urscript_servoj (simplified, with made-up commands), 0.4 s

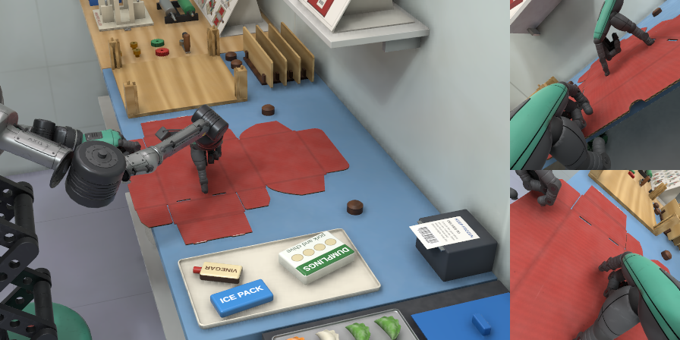R joints 71 30 -74 74 95 -59 -52, 544 -40 11, 1 0 -100, 9 100 0, 76, tips 15 -16 122, 15 108 123, 6 44 75, -10 40 66, -21 39 59. L joints -9 26 -44 129 -50 -59 63, 385 64 -2, 49 0 -87, -87 0 -49, 22, tips 16 -21 106, 17 -73 108, 6 -43 74, -10 -40 66, -21 -39 60. Torso joints 226. Base. Camera 236 -1527 975, 24 81 -53, 96 -29 -1
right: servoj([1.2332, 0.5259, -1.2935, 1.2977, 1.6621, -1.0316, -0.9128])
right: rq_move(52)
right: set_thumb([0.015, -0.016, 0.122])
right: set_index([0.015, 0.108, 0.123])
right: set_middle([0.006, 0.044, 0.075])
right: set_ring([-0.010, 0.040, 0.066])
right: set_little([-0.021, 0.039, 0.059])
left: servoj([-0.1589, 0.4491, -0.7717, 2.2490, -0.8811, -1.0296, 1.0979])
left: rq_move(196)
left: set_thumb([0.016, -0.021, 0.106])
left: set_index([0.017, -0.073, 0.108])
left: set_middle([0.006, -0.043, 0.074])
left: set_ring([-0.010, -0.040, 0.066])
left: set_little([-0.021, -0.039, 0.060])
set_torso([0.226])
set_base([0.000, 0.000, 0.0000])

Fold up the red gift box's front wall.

right: servoj([1.2088, 0.5101, -1.3021, 1.2566, 1.6638, -1.0195, -0.9451])
right: rq_move(91)
right: set_thumb([0.014, -0.007, 0.123])
right: set_index([0.016, 0.095, 0.127])
right: set_middle([0.006, 0.044, 0.074])
right: set_ring([-0.011, 0.040, 0.066])
left: servoj([-0.0949, 0.4301, -0.7382, 2.2096, -0.8115, -1.0128, 1.0618])
left: set_thumb([0.016, -0.021, 0.107])
left: set_index([0.016, -0.073, 0.108])
set_torso([0.225])
set_base([0.000, 0.000, 0.0002])
